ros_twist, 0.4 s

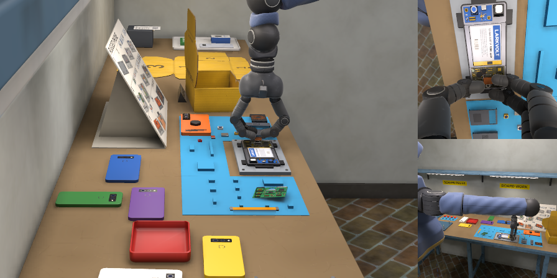R 754 -469 34, 0 1 -100, 99 15 0, 9, tips 0 -16 158, 15 17 161, -15 13 159. Base. Camera 514 1229 622, 20 -92 -33, -97 -22 3

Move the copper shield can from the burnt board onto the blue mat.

twist: {linear: {x: 0.028, y: 0.015, z: 0.018}, angular: {x: -0.02, y: 0.00, z: 0.22}}
gripper: {position: 0.000}
thumb: {thumb_x: 0.000, thumb_y: 0.000, thumb_z: 0.000}
index: {index_x: 0.000, index_y: 0.000, index_z: 0.000}
middle: {middle_x: 0.000, middle_y: 0.000, middle_z: 0.000}
cmd_vel: {linear: {x: 0.000, y: 0.000}, angular: {z: 0.000}}
